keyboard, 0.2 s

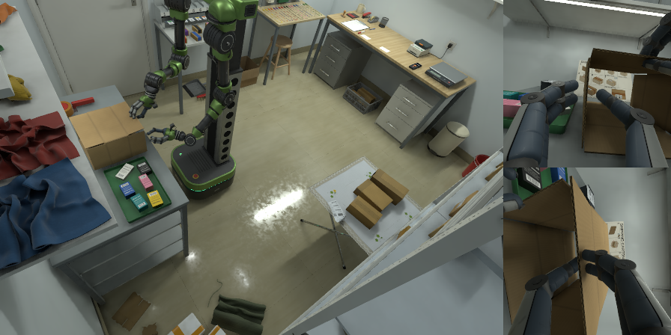R -485 1134 1193, -50 33 -80, -28 -94 -21, 0, tips 0 -13 143, 12 0 144, -12 2 144. L -383 1213 1131, -76 -31 -58, -60 -3 80, 26, tips 0 22 145, 12 -21 146, -12 -21 147. Base. Camera 1333, 13 77 62, 99 -16 0

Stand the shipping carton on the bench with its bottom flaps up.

L> a20 s14
